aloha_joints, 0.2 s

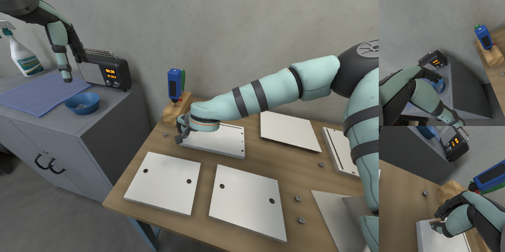R joints 118 57 -113 114 -143 56 -108, 554 -110 42, 10 -5 -99, 96 27 8, 9, tips 13 29 104, 19 49 105, 5 53 105. L joints 118 61 -61 99 124 -119 104, 523 124 317, 0 0 -100, -100 0 0, 81, tips 13 10 103, 18 -89 104, 3 -90 105. Torso joints 195. Base. Head -14 32. Camera 179 -22 440, 71 -20 -68, -24 -97 5
[2.053, 1.068, -1.072, 1.728, 2.169, -2.073, 1.814, 1.00, 0.013, 0.010, 0.103, 0.018, -0.089, 0.104, 0.003, -0.090, 0.105, 2.055, 0.992, -1.967, 1.988, -2.499, 0.984, -1.885, 0.12, 0.013, 0.029, 0.104, 0.019, 0.049, 0.105, 0.005, 0.053, 0.105, 0.195, 0.000, 0.000, 0.000, -0.245, 0.563]

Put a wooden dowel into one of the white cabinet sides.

[2.053, 1.069, -1.072, 1.729, 2.169, -2.073, 1.814, 1.00, 0.013, 0.010, 0.103, 0.018, -0.089, 0.104, 0.003, -0.090, 0.105, 2.055, 0.992, -1.966, 1.988, -2.499, 0.984, -1.885, 0.19, 0.013, 0.026, 0.104, 0.019, 0.054, 0.105, 0.005, 0.055, 0.105, 0.195, 0.000, 0.000, 0.000, -0.245, 0.563]
